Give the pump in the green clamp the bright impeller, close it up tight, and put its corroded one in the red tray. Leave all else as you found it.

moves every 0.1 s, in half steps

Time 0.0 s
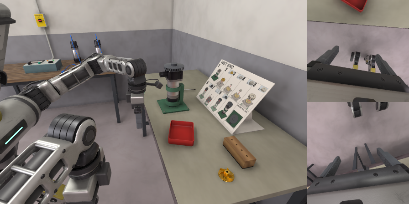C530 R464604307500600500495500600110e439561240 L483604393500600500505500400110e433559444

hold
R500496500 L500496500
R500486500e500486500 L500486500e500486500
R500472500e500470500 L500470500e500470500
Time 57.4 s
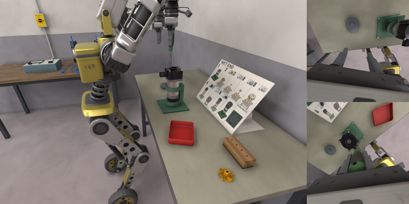C530 R522545476500600500462500408033e505488406 L508555549500600500486500401058e449514587

R499500498500606500500e505504497
R499500498500566500500e508506497
hold
R500500500500504500500
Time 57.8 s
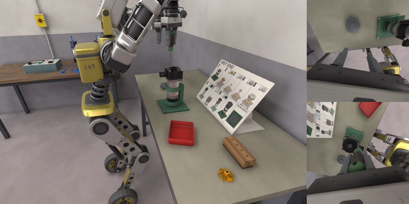C530 R522545476500600500429500430033e506489406 L509555549500600500486500401058e449514587

hold
hold
R499512498
R499524498500492500500
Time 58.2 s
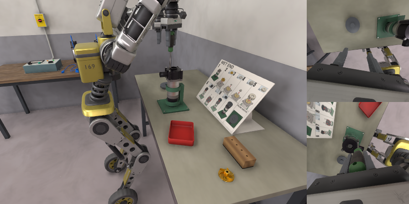C530 R522546476500600500429500429033e506489406 L508555549500600500486500401058e449514587

R500518500500456500500
R501510502498416501500
R501510502499398503500
R501510502499396503500
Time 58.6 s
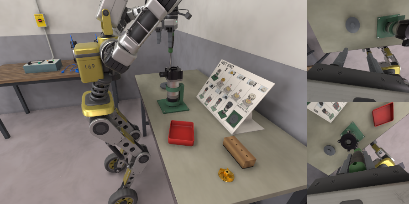C530 R522547476500600500482500402033e511493405 L508555549500600500486500401058e449514587

R500510500501394502500e529530498
R498510501501394502500e526528500
R499510503498394501500e527530501
R499510503499394503500e528530503
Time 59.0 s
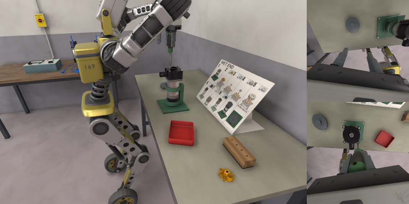C530 R521547477501600500558499418033e517499405 L508555549500600500486500401058e449514587

R500510500499394503500e527530501
R498510501501394502500e524532501
R498510501499394503500e524532504
R498510501499394503500e522530505
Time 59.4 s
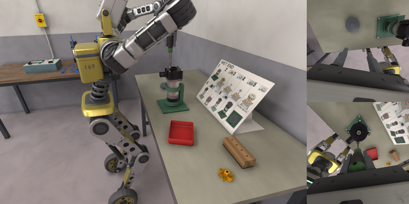C530 R521547477500600500599500483033e522505406 L508555549500600500486500401058e449514587

R497510499499392503500e521530503
R499510498501392502500e521532503
R499510498499394503500e520532506
R499508498499402503500e512518504
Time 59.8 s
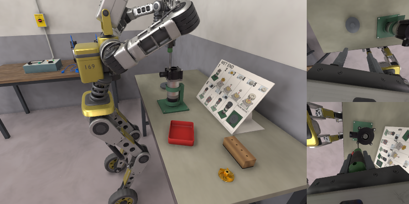C530 R521547477500600500581500558033e526511407 L508555549500600500486500401058e449514587

R499496498498438501500e497494499
R500486500498484501500
R499484503500540500500
R501492502500582500500e482474495
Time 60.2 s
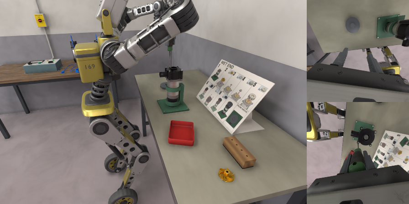C530 R521545477500600500584500555033e525508407 L509555549500600500486500401058e449514587

R503498501500600500500e478470492
R502500499500604500500
R500500500501604497500
R501498502501604497500
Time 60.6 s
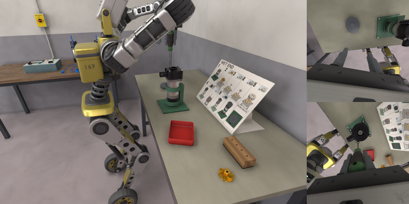C530 R521545477500600500598500479033e520503406 L509555549500600500486500401058e449514587

R503498501500604500500e475472497
R502500499500604500500
R502500499500604500500
R502498499500604500500
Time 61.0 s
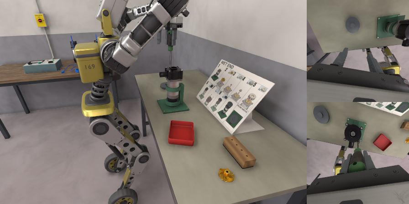C530 R522545477500600500554500416033e515497405 L508555549500600500486500401058e449514587

R502498499499604498500
R501500497499604498500
R501500497500604500500
R501498497500604500500
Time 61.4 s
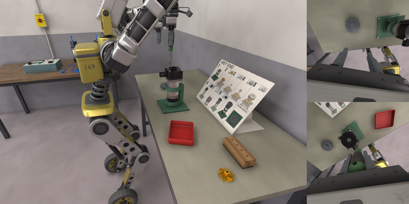C530 R522545476500600500478500402033e510492405 L509555549500600500486500401058e449514587

R499498498500604500500
R499500498499598498500
R499500498499562498500
hold
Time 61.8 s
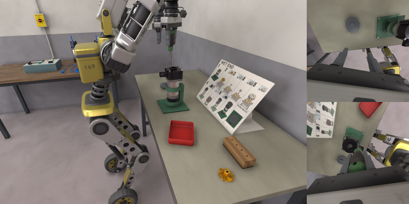C530 R522544476500600500429500430033e504487406 L508555549500600500486500401058e449514587

hold
hold
R498514501
R499524503500494500500
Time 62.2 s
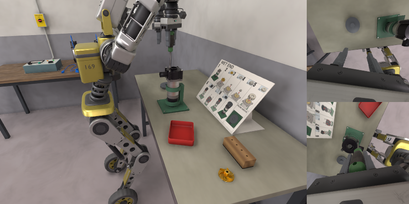C530 R521546476500600500429500429033e504487406 L508555549500600500486500401058e449514587

R501518502501456502500
R501510502501414502500
R501510502501396502500
R501510502499394503500
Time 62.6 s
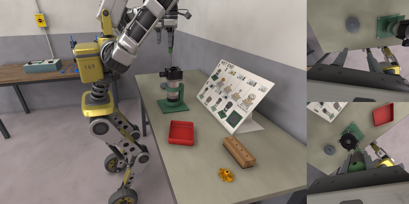C530 R522547476501600500483500401033e510492405 L508555549500600500486500401058e449514587

R501510502499394503500
R501510502499392503500e532530498
R501510502501392502500e528528499
R499510503501392502500e528530499
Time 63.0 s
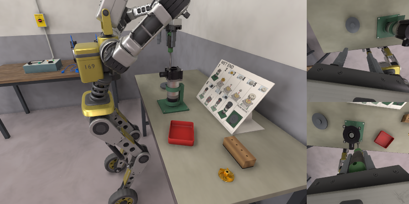C530 R521547477501600500559499419033e516498405 L508555549500600500486500401058e449514587

R498510501499392503500e527532501
R498510501499392503500e527532501
R500510500499392503500e524532501
R500510500499394503500e523532502
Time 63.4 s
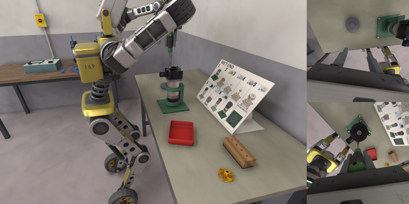C530 R521547477501600500599499487033e521504406 L508555549500600500486500401058e449514587

R499510498499394503500e523532502
R499508498499392503500e523532502
R499508498499392503500e521532503
R499508498499392503500e519530504
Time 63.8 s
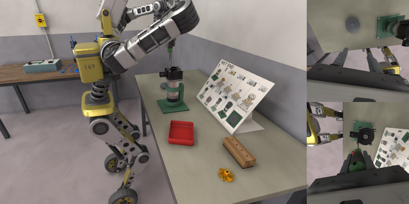C530 R521547477501600500578500562033e525510407 L508555549500600500486500401058e449514587

R499508498499392503500e509514499
R499506498499400503500e503506498
R500496500501436502500e496496498
R500484500e486480497
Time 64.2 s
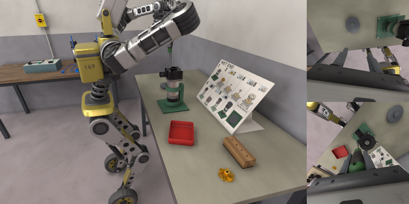C530 R521546476500600500531500595033e526511407 L509555549500600500486500401058e449514587

R498470501500502500500e484474501
R498468504500516500500e487478506
R498480508500540500500e488480508
R499492513500564500500e487478509
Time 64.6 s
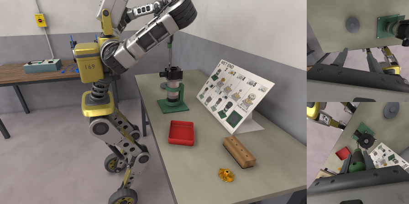C530 R520541478500600500551500586033e523506408 L509555549500600500486500401058e449514587

R498498518500584500500e483474511
R497498521500598500500e480470513
R497498521499604498500e476470515
R495498522499606498500e475470516
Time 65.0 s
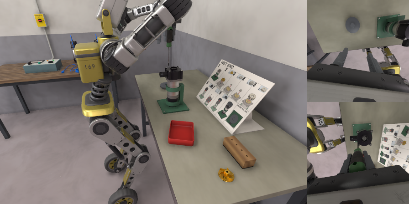C530 R519541482500600499596501529033e519500411 L509555549500600500486500401058e449514587

R495500522502606499500e474468515
R495498522502604499500e472468516
R497498521500604500500e470470520
R497500521499606498500e475476521
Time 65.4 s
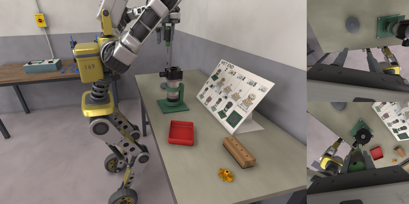C530 R519540487500600500587500451033e512493415 L508555549500600500486500401058e449514587

R495500522499606498500
R495498522500604500500
R496498519500604500500
R496498519502600499500
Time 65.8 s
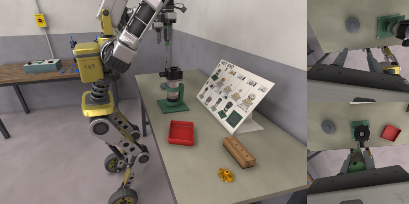C530 R518540492500600500526500404033e507488420 L509555549500600500486500401058e449514587

R496498517499582498500
R498498511500558500500e473484520
R499500506500532500500e482490509
R499500503
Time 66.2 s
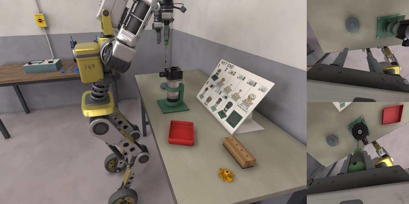C530 R517540494500600500489500401033e501484424 L508555549500600500486500401058e449514587

hold
hold
R502524499
R506544498
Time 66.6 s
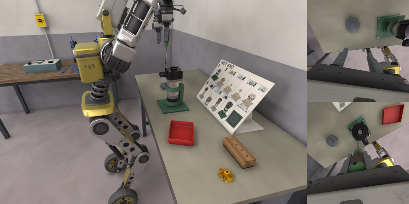C530 R517544494500600500490500401033e502485424 L508555549500600500486500401058e449514587

R506542498
R502526499500492500500
R498512501500456500500
R498512501500416500500
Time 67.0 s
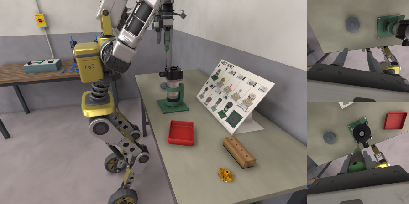C530 R518547494501600500512500401033e505487423 L508555549500600500486500401058e449514587

R501510502499396503500
R500510500499390503500e536530496
R498510501499388503500e531528497
R498510501500390500500
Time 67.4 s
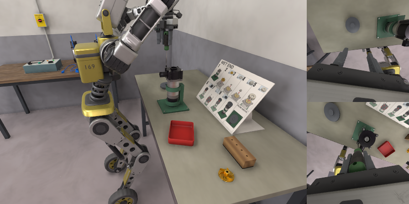C530 R518547494501600500580500440033e512492422 L508555549500600500486500401058e449514587

R498510501499392503500
R500510500499392503500
R499510498499392503500e529530500
R499510498500390500500e524528501
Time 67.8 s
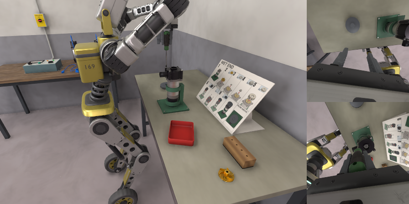C530 R517547494500600500599500517033e518499423 L508555549500600500486500401058e449514587

R499510498500390500500e525530503
R501510497498392501500e525534503
R501510497498392501500e524532504
R501510497498392501500e522532505
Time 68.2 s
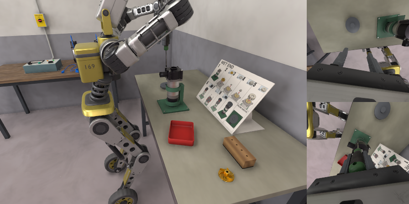C530 R517547494500600500555499583033e523505423 L508555549500600500486500401058e449514587

R502510499498392501500e520532506
R502510499498392501500e519532507
R503510498498392501500e515526505
R503508498500392500500e506512498
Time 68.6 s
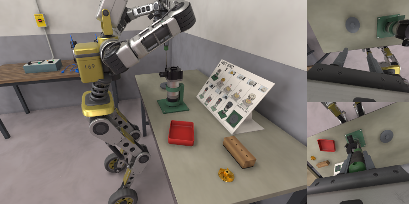C530 R517547494500600500478500598033e527510425 L508555549500600500486500401058e449514587

R503510498500392500500e503508498
R502508499500398500500e501500497
R503496501500436500500e497494499
R501486502500484500500
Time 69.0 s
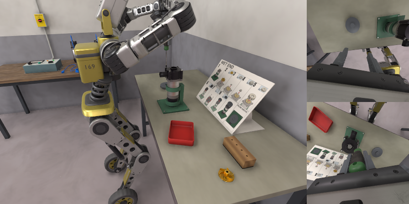C530 R517547493500600500429500570033e526510424 L509555549500600500486500401058e449514587

R501484502500544500500
R498492501499590498500
R498498501499610498500e478468492
R498500501500612500500
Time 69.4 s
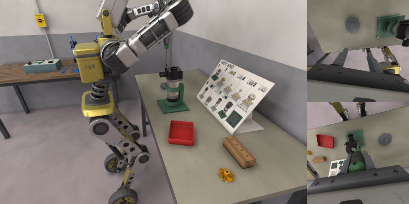C530 R517545494500600499487501599033e523505424 L509555549500600500486500401058e449514587

R500498500502612499500
R501498502502614499500e477468494
R501500502500614500500
R501500502500614500500e473468499
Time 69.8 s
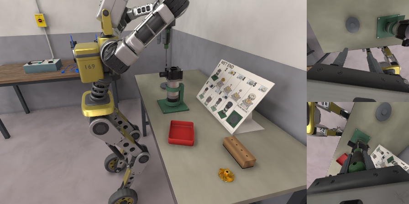C530 R517545494500600500567500575033e518499423 L508555549500600500486500401058e449514587

R501500502500614500500
R501498502500614500500
R501498502499612498500
R503500501499612498500
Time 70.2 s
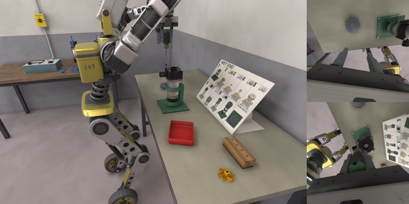C530 R517545494500600499600500498033e513493423 L509555549500600500486500401058e449514587

R502500499501614497500
R502500499502614499500
R502500499500614500500e459470507
R502498499500614500500
